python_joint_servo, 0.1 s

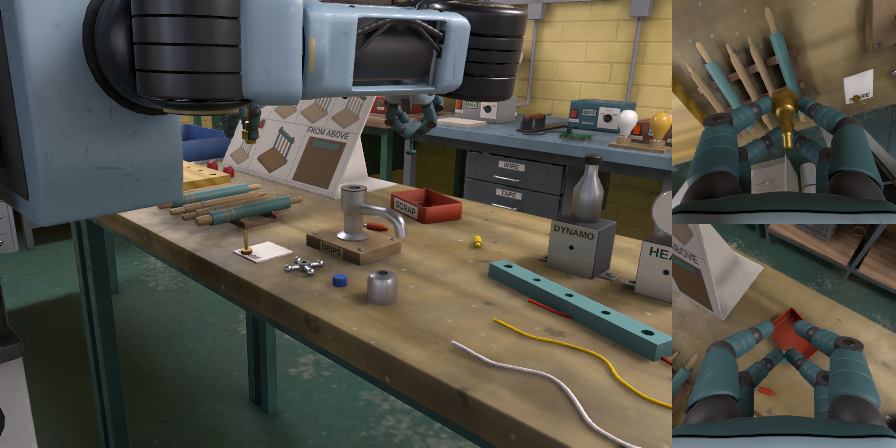R joints 89 22 -83 80 -112 60 -59, 643 9 1036, 56 35 -75, 53 -85 -1, 19, tips 18 -18 131, 19 18 131, -19 9 132, -19 -8 131. L joints 90 58 -76 120 97 -102 132, 402 204 1026, 0 0 -100, -36 -93 0, 21, tips 19 19 131, 19 -18 130, -19 -6 127, -19 6 127. Torso joints 684. Base. Camera -170 -652 1174, 65 69 -30, 73 -68 1
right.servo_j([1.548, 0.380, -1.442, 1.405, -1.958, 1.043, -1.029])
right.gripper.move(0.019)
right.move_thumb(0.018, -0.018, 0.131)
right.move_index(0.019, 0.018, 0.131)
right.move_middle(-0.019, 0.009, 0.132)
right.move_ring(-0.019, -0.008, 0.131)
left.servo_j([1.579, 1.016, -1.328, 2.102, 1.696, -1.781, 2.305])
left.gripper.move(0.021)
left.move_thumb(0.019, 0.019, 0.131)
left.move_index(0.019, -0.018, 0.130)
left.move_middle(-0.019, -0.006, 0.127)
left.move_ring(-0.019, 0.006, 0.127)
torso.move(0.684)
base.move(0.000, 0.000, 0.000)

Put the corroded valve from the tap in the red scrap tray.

right.servo_j([1.494, 0.206, -1.459, 1.066, -1.957, 0.924, -1.163])
right.gripper.move(0.020)
right.move_middle(-0.019, 0.001, 0.129)
right.move_ring(-0.019, -0.001, 0.128)
left.servo_j([1.579, 1.017, -1.327, 2.103, 1.698, -1.782, 2.306])
left.gripper.move(0.006)
left.move_thumb(0.019, 0.005, 0.126)
left.move_index(0.019, 0.006, 0.119)
left.move_middle(-0.019, 0.002, 0.123)
left.move_ring(-0.019, -0.003, 0.122)
